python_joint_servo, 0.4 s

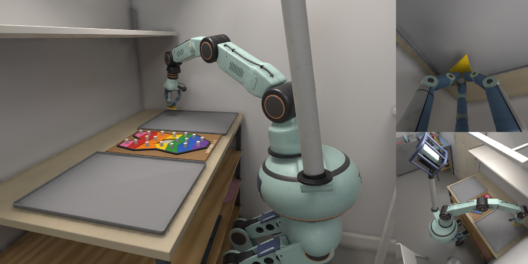R joints 38 48 47 8 62 -75, 555 -437 75, 18 -14 -97, 81 58 7, 9, tips 0 -13 146, 10 5 146, -11 6 146. Torso joints 154. Base. Camera -13 917 404, 28 -90 -33, -96 -28 -4
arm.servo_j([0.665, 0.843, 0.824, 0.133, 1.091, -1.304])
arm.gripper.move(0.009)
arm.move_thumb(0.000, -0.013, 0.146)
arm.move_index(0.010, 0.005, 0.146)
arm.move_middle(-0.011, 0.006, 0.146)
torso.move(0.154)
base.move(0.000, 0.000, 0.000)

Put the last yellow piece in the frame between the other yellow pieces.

arm.servo_j([0.549, 0.609, 1.235, 0.022, 0.965, -0.777])
arm.gripper.move(0.000)
arm.move_thumb(0.000, 0.000, 0.139)
arm.move_index(-0.007, -0.005, 0.135)
arm.move_middle(0.004, -0.003, 0.136)
